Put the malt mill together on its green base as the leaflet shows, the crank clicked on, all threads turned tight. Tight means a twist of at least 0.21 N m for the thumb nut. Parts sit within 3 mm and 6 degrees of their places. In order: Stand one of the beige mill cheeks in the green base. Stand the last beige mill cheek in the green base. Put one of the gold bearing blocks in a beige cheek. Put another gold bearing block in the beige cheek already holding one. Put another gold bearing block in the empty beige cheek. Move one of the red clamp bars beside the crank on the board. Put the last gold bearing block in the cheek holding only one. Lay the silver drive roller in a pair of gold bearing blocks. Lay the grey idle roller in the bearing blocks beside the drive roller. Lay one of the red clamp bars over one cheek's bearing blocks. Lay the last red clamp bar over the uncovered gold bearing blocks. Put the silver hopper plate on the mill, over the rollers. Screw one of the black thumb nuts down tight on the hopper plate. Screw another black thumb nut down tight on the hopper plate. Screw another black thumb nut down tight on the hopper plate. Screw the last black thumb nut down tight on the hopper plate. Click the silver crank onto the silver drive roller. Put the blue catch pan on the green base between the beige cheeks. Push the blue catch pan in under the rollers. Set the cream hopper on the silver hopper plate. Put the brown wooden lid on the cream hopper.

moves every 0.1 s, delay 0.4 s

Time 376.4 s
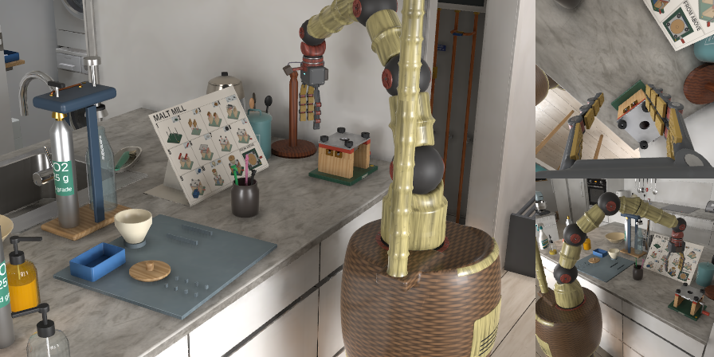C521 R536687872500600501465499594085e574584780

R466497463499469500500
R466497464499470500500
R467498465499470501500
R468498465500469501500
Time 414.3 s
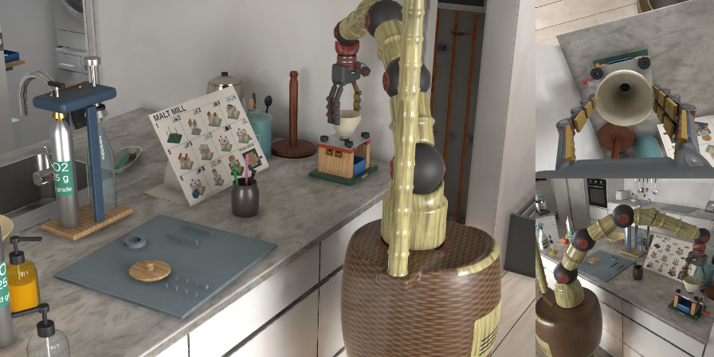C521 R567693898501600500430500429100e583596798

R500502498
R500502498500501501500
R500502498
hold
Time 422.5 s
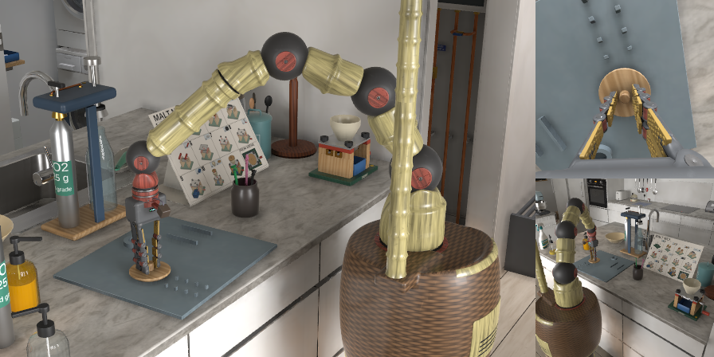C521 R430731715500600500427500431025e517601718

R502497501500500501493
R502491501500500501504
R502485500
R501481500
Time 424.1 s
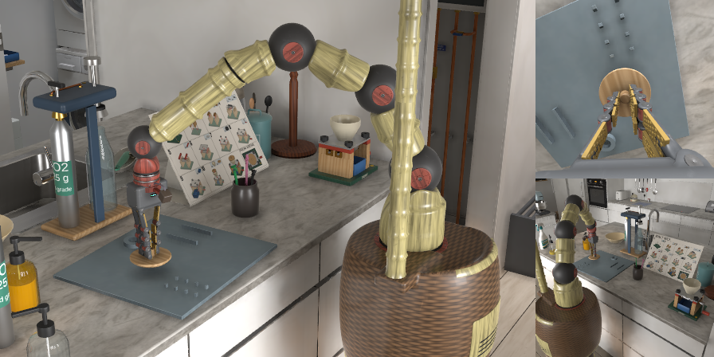C521 R432721717499600500427499431018e521596718

R538472549500501499500
R539472549
R539471549501501499500
R538471549501501499500
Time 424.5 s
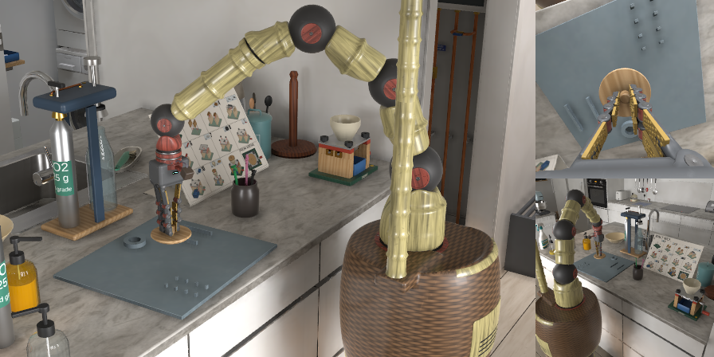C521 R445712734498600500427499432018e532587725

R538471550501501499500
R539472550501501499500
R539471550501501499500
R539472550501501499500
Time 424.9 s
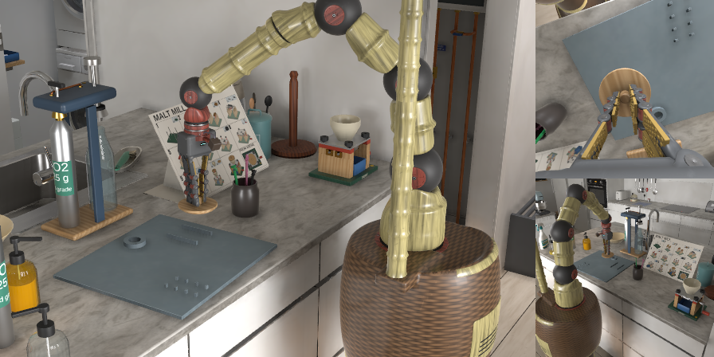C521 R460701755498600499426498433018e547578732

R539476551501502499500
R540482552
R541488554500501498500
R542492555501501499500
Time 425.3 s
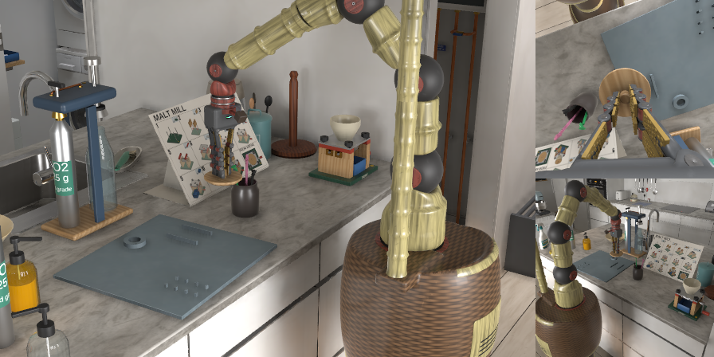C521 R476689776498600500425499434018e561572736

R542496555501502499500
R543496554
R542497554501501499500
R542497554501501499500
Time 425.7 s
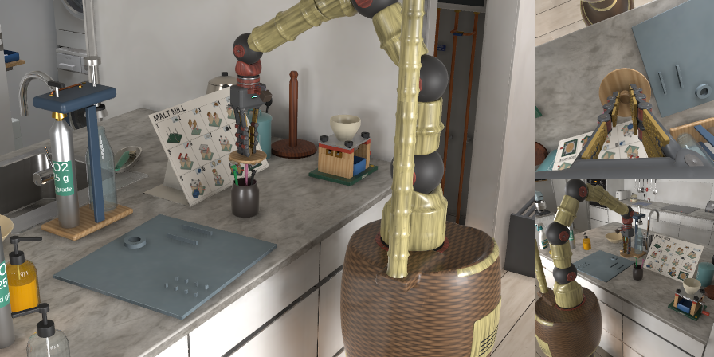C521 R493683798499600499423499436018e569570740

R542498555501502499500
R542497555
R542497554501501499500
R542497554501501499500
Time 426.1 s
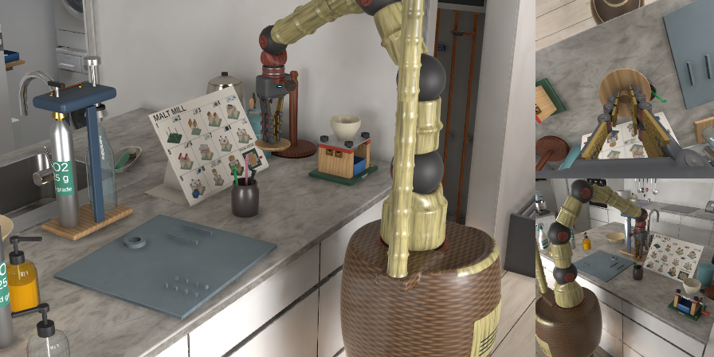C521 R510682821499600499422499437018e572571747

R542497554501502499500
R542497554
R541497554
R541497553502501500500
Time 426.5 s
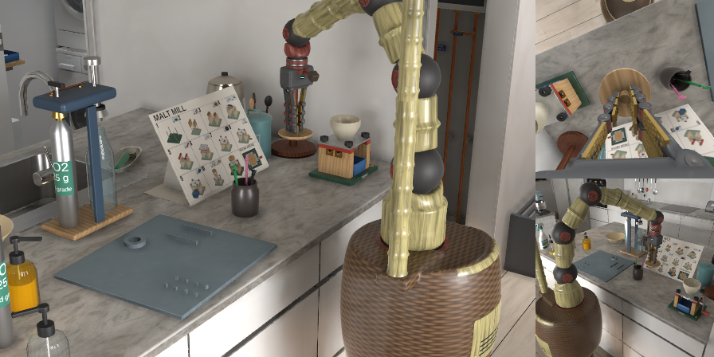C521 R527681845500600499421499439018e574573758

R540498552
R539497550501501499500
R535498544501501499500
R530498539
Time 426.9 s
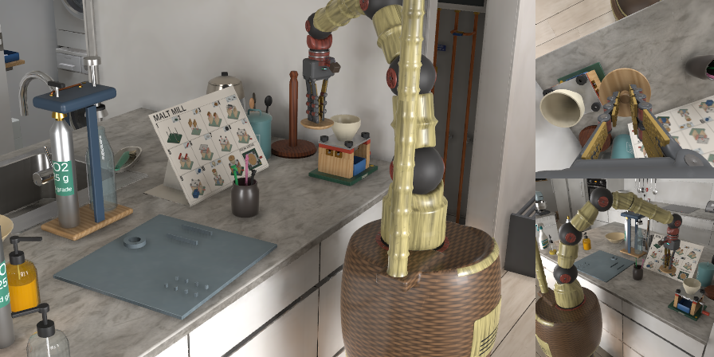C521 R545681868500600499420499440018e577578772

R524500531
R519501524
R513504515
R508505508
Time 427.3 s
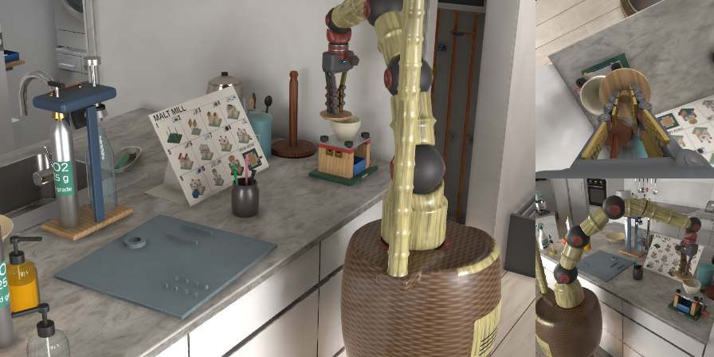C521 R559681886500600499419499442018e581586787

hold
R501500499
hold
hold
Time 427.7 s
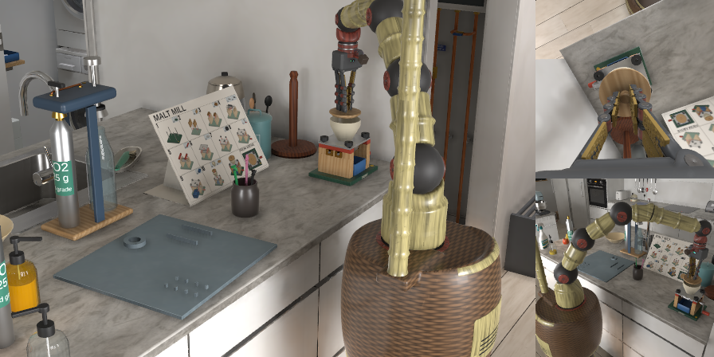C521 R568682898500600500419500442018e584593796

hold
hold
R499498497
R499497496
hold
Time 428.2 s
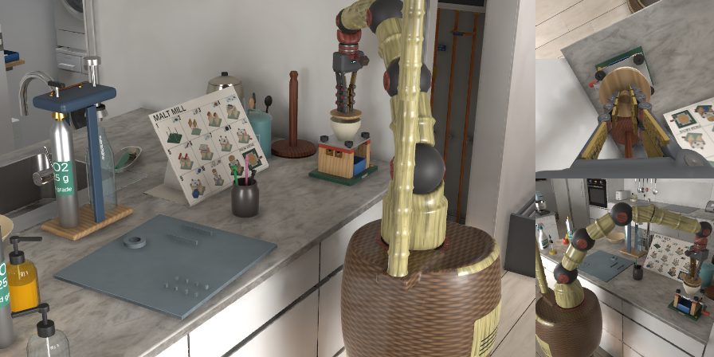C521 R568683899500600500419500442018e584593796

hold
hold
hold
R501500498
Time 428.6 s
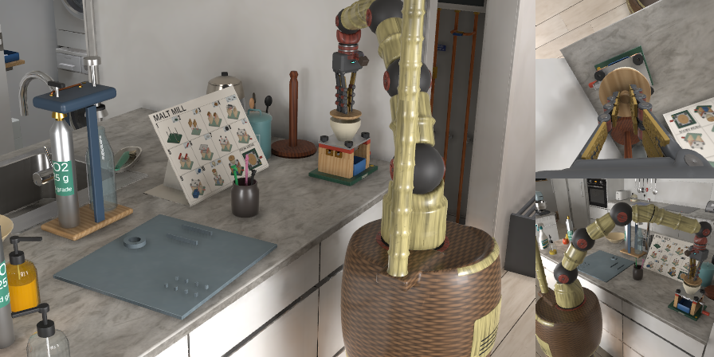C521 R568683898500600500419500442018e584593796

R500502497
R500503497
R500503498
R500503498
R501503498
